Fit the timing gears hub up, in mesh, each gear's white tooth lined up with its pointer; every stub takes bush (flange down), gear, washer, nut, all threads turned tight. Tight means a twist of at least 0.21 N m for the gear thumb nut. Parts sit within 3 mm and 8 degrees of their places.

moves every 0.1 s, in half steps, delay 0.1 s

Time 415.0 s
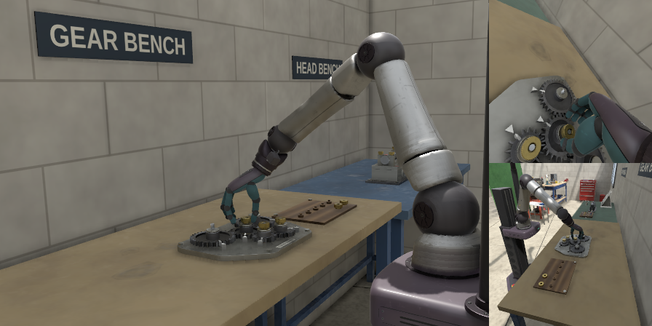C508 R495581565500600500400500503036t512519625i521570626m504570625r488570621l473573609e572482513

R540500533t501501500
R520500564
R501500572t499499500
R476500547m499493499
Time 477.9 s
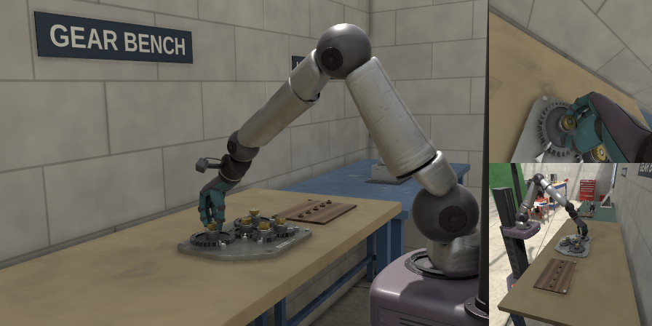C508 R478581556500600501438499579034t515524625i522575626m504572626r488570622l473572609e545482477

Ri499494499m500498499
hold
Ri500499500m500501501
hold
R498500502i500501500m500501500
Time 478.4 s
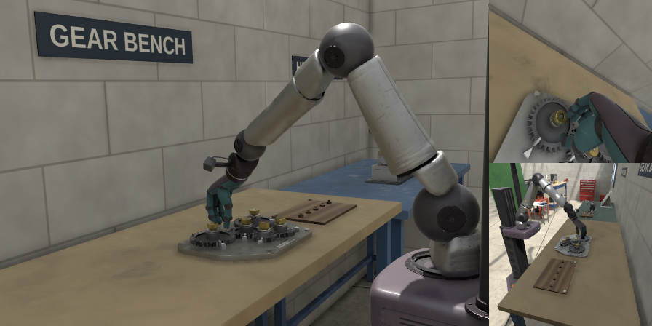C508 R481581559500600500439500579030t515524625i521569625m504570625r488570621l473572609e546481480

R479500511
R458500517
R442500503
R441500477
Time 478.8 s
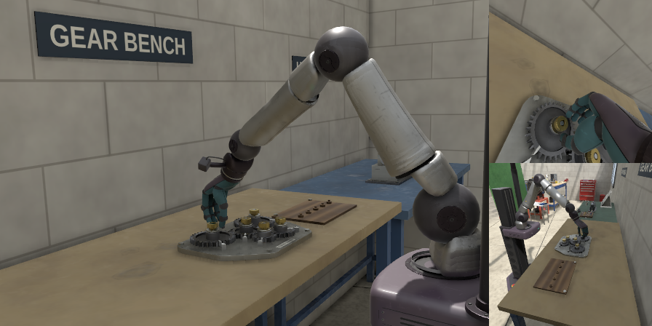C508 R477581561500600500439500579032t514523625i521570625m504570625r488570621l473572609e544483481

R460498448
R482498438t508509499
R523498459t507510499
R554498494t502502500
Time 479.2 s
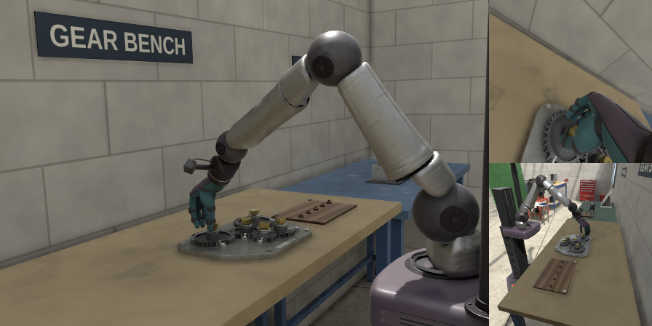C508 R471581553500600500439500579031t515524624i521570625m504570625r488570621l473572609e540485477

R564498529t499499500
R556502550
R522500552t499499500m499493499
R483500542i499495499
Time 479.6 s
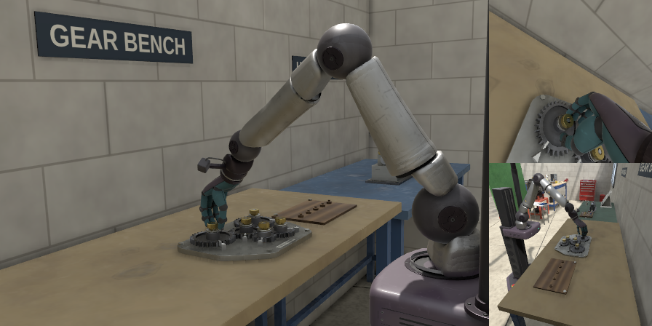C508 R479581557500600501438500579034t515524624i521574626m504571625r488570621l473572609e545482478

R449500510i500497500m500499500
R439500477i500499500
R458498449
R482498438t507508500
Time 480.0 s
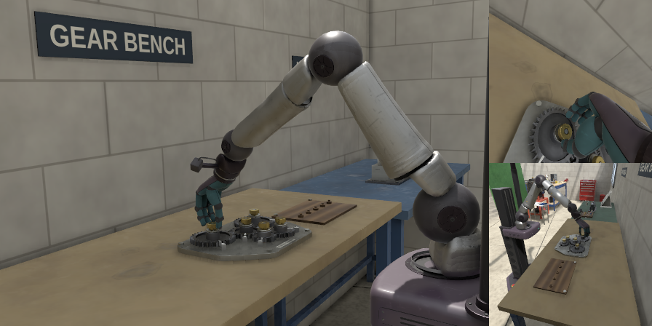C508 R473581559501600500439500579039t509516625i521569625m504569625r488570621l473572609e541485481

R523500461t505509499
R555498491t501502500
R564498529
R558500549
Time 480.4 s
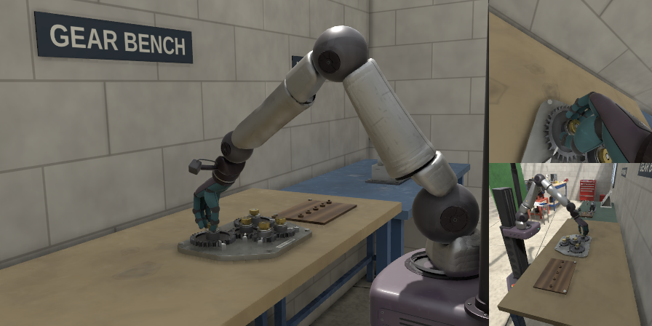C508 R474581553500600501438499579033t516525624i521569625m504575627r488573622l473572609e543483476

R522502552m499493498
R483500542m500497499e471520524
R447500510
R439500479m500500501
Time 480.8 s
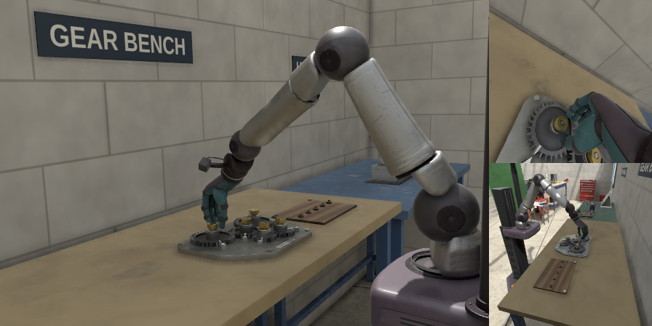C508 R477581561500600500439500579031t515524625i521570625m504569625r488570621l473572609e544483481

R458498449m500501500
R482498438t507508499
R523500459t505509499
R554498494t501502500
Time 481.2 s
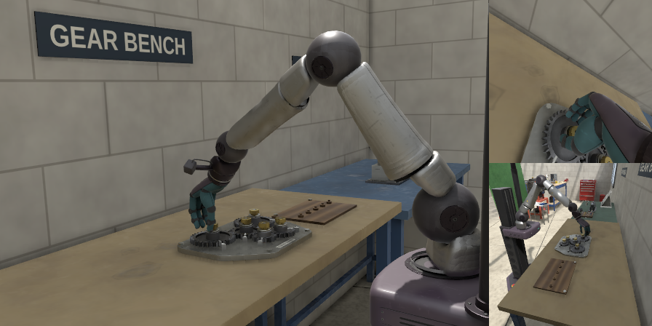C508 R471581553500600500439500579031t515524624i521570625m504570625r488570621l473572609e540485476

R564498529
R556500550t499499500m500497500
R522500552m500493499
R483502542
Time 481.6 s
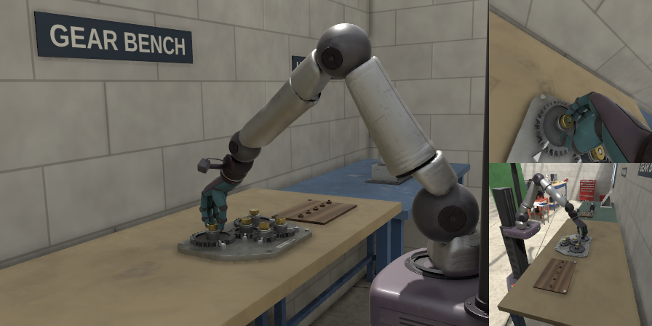C508 R479581557500600501438499579033t515524624i522574626m504571626r488570621l473572609e545482478

R449500510m500499500
R439500477
R458498449
R482498438t508508500
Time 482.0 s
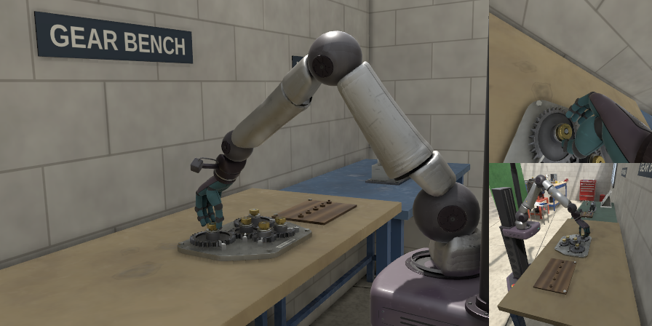C508 R473581559501600500439500579039t509516624i521570625m504569625r488570621l473572609e541485481

R523498461t506508500
R554498494t501502500
R564498529
R560500547t499499500
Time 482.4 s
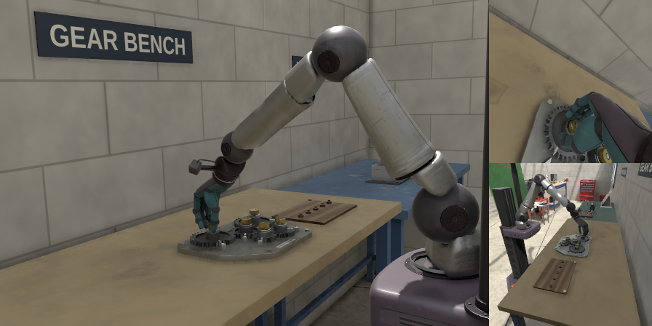C508 R474581553500600501438499579033t516525624i521569625m505575627r488572622l473572609e542483475

R543500541m499493498
hold
Ri500496500
Ri500499500m500501500
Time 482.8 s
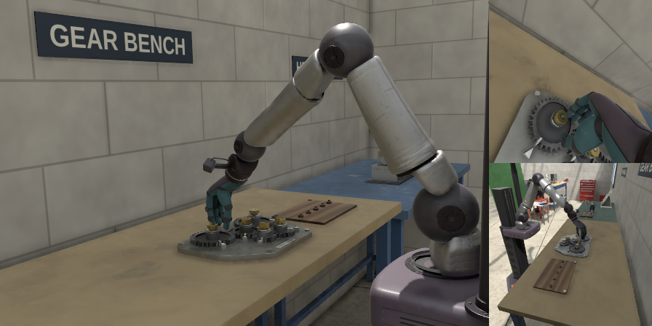C508 R481581559500600500439500579030t515524624i521570625m504569625r488570621l473572609e546481481

hold
R504498502i500501500
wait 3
R504498502
hold
hold
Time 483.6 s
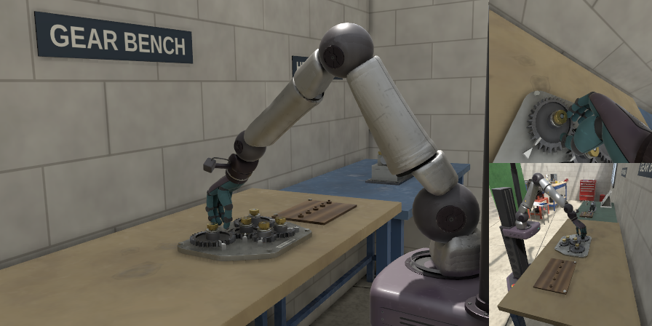C508 R481581559500600500439500579031t515524624i521570625m504570625r488570621l473572609e546481481

hold
R481500510
R458500517
R440500501
R437500475
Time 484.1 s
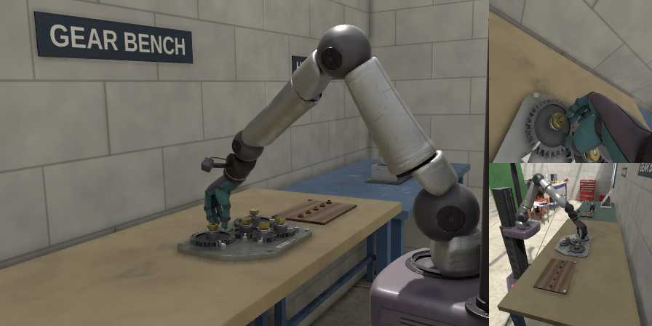C508 R479581560500600500439500579031t515524624i521570625m504570625r488570621l473572609e544482482

R457498447
R482498436t508507500
R521498459t508510499
R553498492t502503500
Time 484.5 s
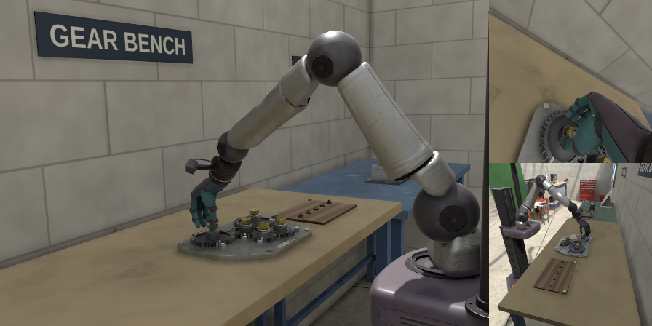C508 R471581555500600500439500579033t514522625i521570625m504570625r488570621l473572609e540485477

R564498529t499500500
R558500549m500497500
R522500552t499499500m500492499
R489500544i498494499e475518525
